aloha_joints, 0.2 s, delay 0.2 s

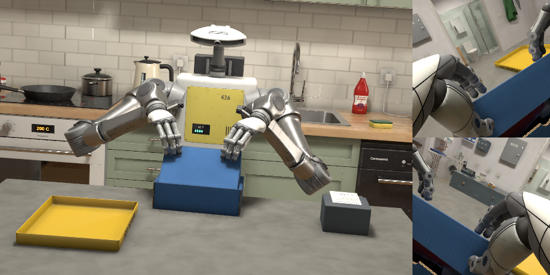R joints 56 43 -38 118 34 -73 62, 704 -84 142, 33 33 -89, 90 17 40, 38, tips 15 26 134, 25 77 135, 7 82 135, -11 83 131. L joints 50 28 -23 115 33 -81 42, 709 76 139, 31 -34 -89, -88 25 -40, 45, tips 14 -25 134, 25 -86 136, 6 -88 135, -11 -90 131. Torso joints 582. Base. Camera 2516 91 559, -98 -5 -20, -6 100 6
[0.876, 0.485, -0.394, 2.011, 0.568, -1.416, 0.727, 0.44, 0.014, -0.025, 0.134, 0.025, -0.086, 0.136, 0.006, -0.088, 0.135, -0.011, -0.090, 0.131, 0.975, 0.752, -0.663, 2.064, 0.594, -1.271, 1.081, 0.36, 0.015, 0.026, 0.134, 0.025, 0.077, 0.135, 0.007, 0.082, 0.135, -0.011, 0.083, 0.131, 0.582, 0.000, 0.000, 0.000]

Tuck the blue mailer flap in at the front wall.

[0.813, 0.475, -0.413, 2.042, 0.447, -1.297, 0.692, 0.35, 0.015, -0.030, 0.133, 0.025, -0.082, 0.135, 0.006, -0.084, 0.134, -0.011, -0.089, 0.131, 0.937, 0.745, -0.673, 2.075, 0.497, -1.213, 1.068, 0.18, 0.014, 0.031, 0.133, 0.025, 0.072, 0.135, 0.007, 0.079, 0.134, -0.011, 0.082, 0.131, 0.582, 0.000, 0.000, 0.000]
